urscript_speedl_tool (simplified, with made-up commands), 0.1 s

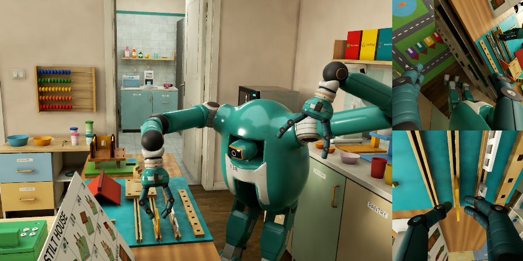R -109 503 1045, 10 97 -23, 98 -5 21, 22, tips 0 -19 146, 12 20 147, -12 20 147. L 335 262 1053, -37 92 -10, -85 -29 44, 126, tips 0 75 145, 12 -73 147, -12 -73 147. Base. Camera 578, 1 21 98, 100 -3 0

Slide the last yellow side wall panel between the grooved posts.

right: speedl(in_tool([0.000, 0.000, 0.000, 0.00, 0.00, 0.00]), a=5)
right: rq_move(231)
right: set_thumb([0.000, 0.031, 0.000])
right: set_index([0.000, -0.012, 0.000])
right: set_middle([0.000, -0.012, 0.000])
left: speedl(in_tool([0.000, 0.000, 0.000, 0.00, 0.00, 0.00]), a=5)
left: rq_move(0)
left: set_thumb([0.000, 0.000, 0.000])
left: set_index([0.000, 0.000, 0.000])
left: set_middle([0.000, 0.000, 0.000])
set_base([0.000, 0.000, 0.00])
